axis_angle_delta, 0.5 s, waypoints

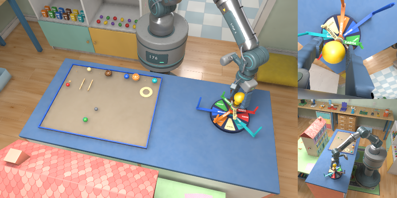R 489 442 158, -1 0 -100, -79 -61 1, 63. Base. Camera 1154 190 1009, -54 -14 -83, -22 97 -1

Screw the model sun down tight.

position: 2.9 -1.1 0.0; rotation: 0.01 0.00 1.00 62.5
base: 0.0 0.0 0.0
